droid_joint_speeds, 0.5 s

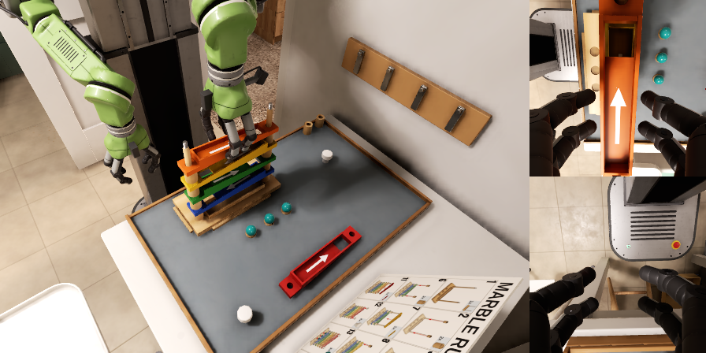R joints -9 -54 14 116 31 -99 -51, 134 -185 799, -9 0 -100, 0 100 0, 44, tips 18 -30 146, 18 30 147, -18 30 146, -18 -30 147. L joints -42 -32 74 68 55 -141 -83, 338 -37 978, -1 0 -100, 100 0 -1, 45, tips 18 31 147, 18 -31 146, -18 -31 146, -18 31 146. Torso joints 819. Base. Camera 751 -303 1446, -48 44 -76, 62 78 6

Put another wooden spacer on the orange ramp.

[0.00, 0.00, 0.00, 0.00, 0.00, 0.00, 0.00, 0.65, 0.000, 0.000, 0.000, 0.000, 0.000, 0.000, 0.000, 0.000, 0.000, 0.000, 0.000, 0.000, 0.02, -0.62, 0.24, 0.48, -0.09, 0.25, 0.67, 0.71, 0.000, -0.006, 0.000, 0.000, 0.008, 0.000, 0.000, 0.007, 0.000, 0.000, -0.005, 0.000, 0.000, 0.000, 0.000, 0.000]
